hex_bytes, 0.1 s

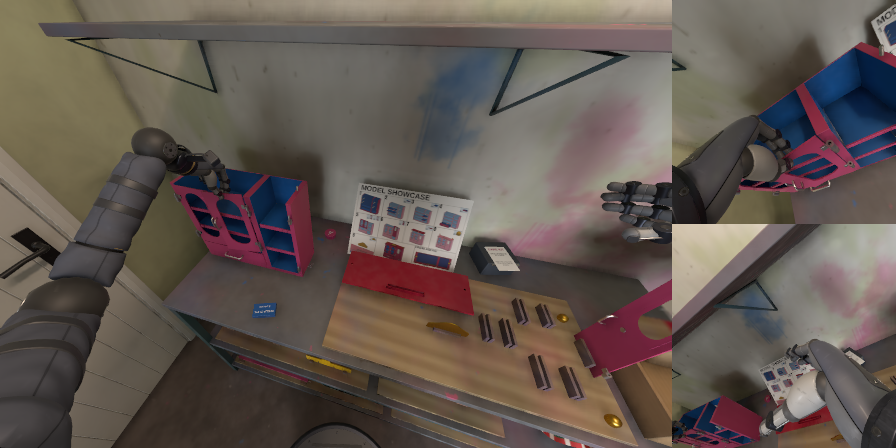R 375 183 224, -77 33 54, 59 4 81, 96, tips 15 -12 123, 21 106 124, 4 106 125, -13 107 122, -28 104 102. L -336 386 545, -2 100 3, -16 3 -99, 0, tips 14 -41 125, 23 -54 125, 6 -54 125, -10 -43 56, -22 -41 51. Base. Camera 1569, 0 68 73, 100 0 0

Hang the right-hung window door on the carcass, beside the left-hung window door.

80080080080080080000080080080080080080080080080080080080080080080080180081B800800800FFF800800800800800800800800800800800800800800800800800800
